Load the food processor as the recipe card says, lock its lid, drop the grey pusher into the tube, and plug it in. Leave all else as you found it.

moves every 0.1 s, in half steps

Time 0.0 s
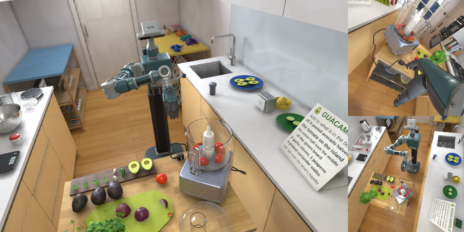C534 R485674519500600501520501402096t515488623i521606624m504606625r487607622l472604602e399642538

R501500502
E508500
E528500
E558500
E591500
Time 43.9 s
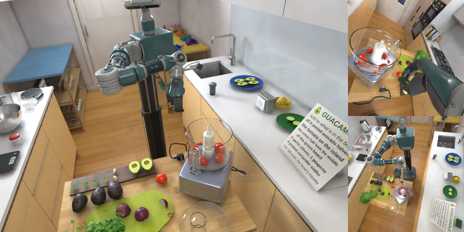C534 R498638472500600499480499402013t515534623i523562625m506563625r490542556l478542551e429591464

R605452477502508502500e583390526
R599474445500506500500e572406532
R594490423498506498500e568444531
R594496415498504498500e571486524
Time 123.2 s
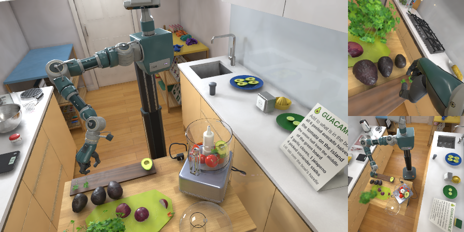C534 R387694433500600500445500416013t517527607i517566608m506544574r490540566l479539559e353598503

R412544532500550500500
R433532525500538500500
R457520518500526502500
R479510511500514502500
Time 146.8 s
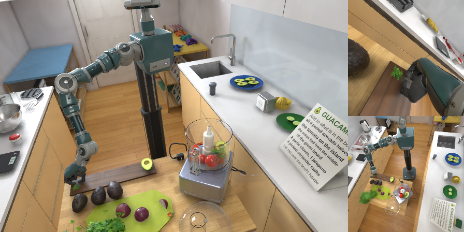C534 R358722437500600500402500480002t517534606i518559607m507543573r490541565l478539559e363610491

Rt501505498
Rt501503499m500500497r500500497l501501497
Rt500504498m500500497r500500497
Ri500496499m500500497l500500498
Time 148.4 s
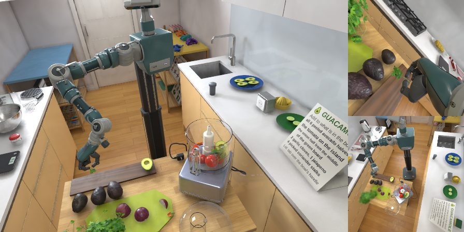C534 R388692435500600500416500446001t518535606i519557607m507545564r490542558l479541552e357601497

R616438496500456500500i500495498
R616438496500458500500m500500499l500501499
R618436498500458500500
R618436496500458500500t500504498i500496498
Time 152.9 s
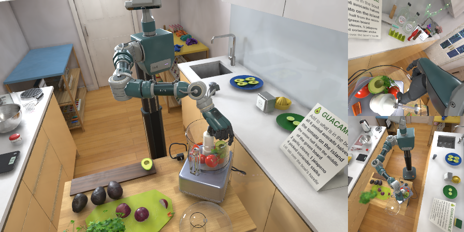C534 R535650426500600500571500430052t516501623i515593625m507543574r490540565l478539559e437603464

Rt501485502i501513500r500501502
Rt499491499
Rt499494499
R500498506t500495499
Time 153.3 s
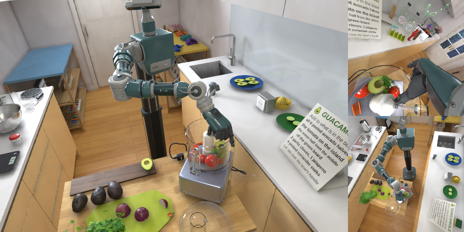C534 R535650426500600500571500430068t514490624i515604624m507543574r490540566l478539559e437603464

Rt501496499
hold
Rt502497499
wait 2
Rt503498500
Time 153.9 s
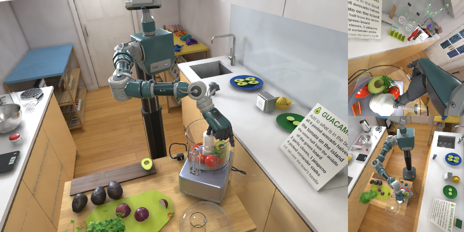C534 R534650426500600500571500430070t514489623i515604624m507543574r490540566l478539559e437603464

R502496504
R492484502e498486498
R476464499498504500500
R443462489498508500500t503499500
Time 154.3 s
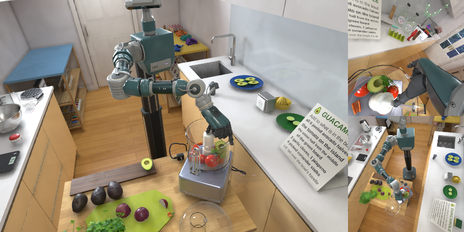C534 R533647426500600500571500429072t516487623i515604624m507543574r490540566l478539559e434600464

R407480477500512500500t500501501
R380494468500514500500t499502501
R370502466500516502500t498501500e394500507
R371510476500516502500e397498513
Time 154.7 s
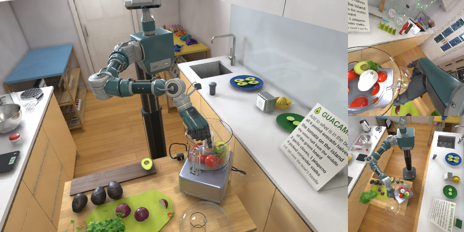C534 R512644420500600499564499423070t516489623i515604624m507543574r490540566l478539559e414600464

R371520492500516500500e393502521
R376536512502518500500
R385550532502518500500
R400568551500518502500
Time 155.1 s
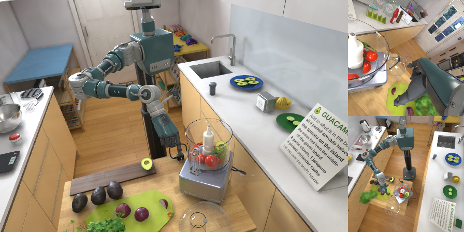C534 R482652421501600500552500415070t515489623i515604624m507543574r490540566l478539559e391602470

R417578566500516502500
R428584578500516500500
R434584581500516500500
R434586581502516500500e448510539
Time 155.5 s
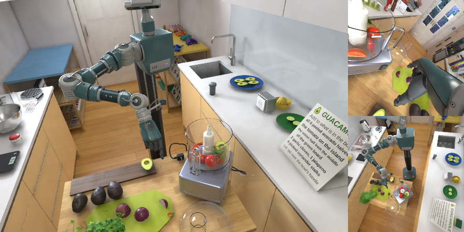C534 R465670436501600499541499409070t515489623i515604624m507543574r490540566l478539559e376606479

R434588581502514502500
R438584579500514502500
R444578577500514500500
R453564562500512500500
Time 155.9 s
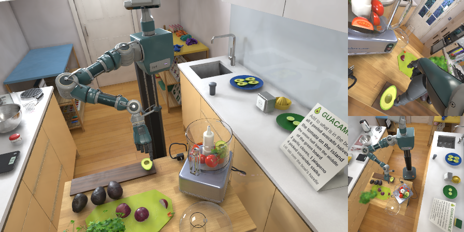C534 R452688453500600500531500405070t515489623i515604624m507543574r490540566l478539559e368609486

R466546546500508500500
R481526527
R491512512502502500500
hold
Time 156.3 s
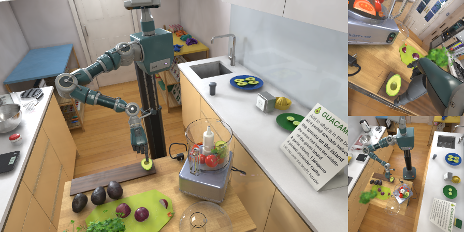C534 R446694459500600500527500404070t515489623i515604624m507543574r490540566l478539559e365610489

R500500504
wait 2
Rm499500501
Ri502501500m499501512
Ri505501500m498510532
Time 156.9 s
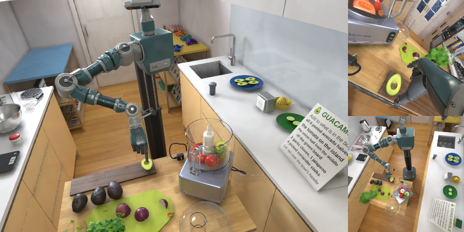C534 R446695459500600500527500404070t515489623i516604624m506543578r490540566l478539559e365610489

Rt500499500i507501500m499538546
Ri506501500m501559535
Rm502545516
Rm502527502
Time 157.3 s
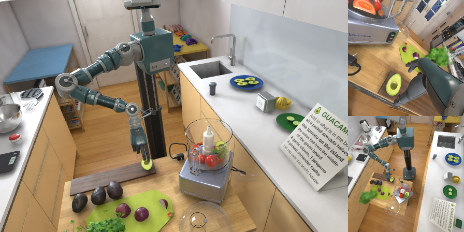C534 R446695459500600500527500404096t515488623i523605625m506596626r490540566l478539559e365610489

hold
hold
R500528504t500501500i500499500m500500499
R500560504
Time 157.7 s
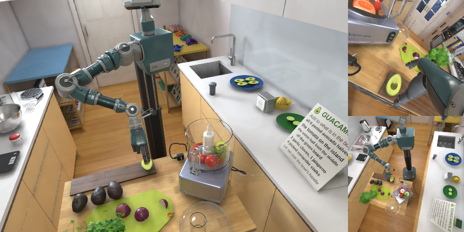C534 R446697459500600500527500404096t515488623i524605625m507606625r490540566l478539559e366611489

R500574502m500499500
R500570502e525528487
R500558504
R502542504
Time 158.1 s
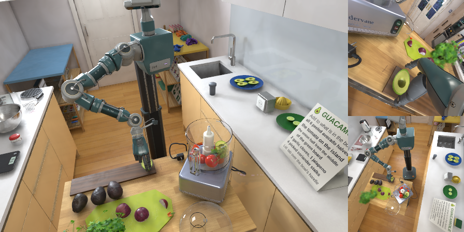C534 R446711459500600500527500404096t515489623i523600626m506605625r490540566l478539559e371617486

R500524506
hold
hold
R500500502
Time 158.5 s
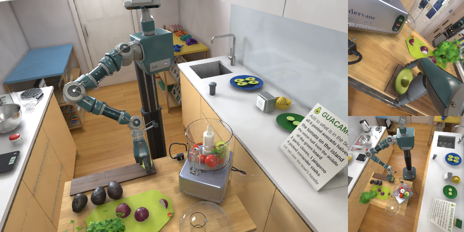C534 R446715459500600500527500404096t515489623i523600626m506605625r490540566l478539559e372619486

hold
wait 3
Rt500510501i500498499m500495500
Rt500515501i500493499m500489500
Rt500508501i500491499m500488500
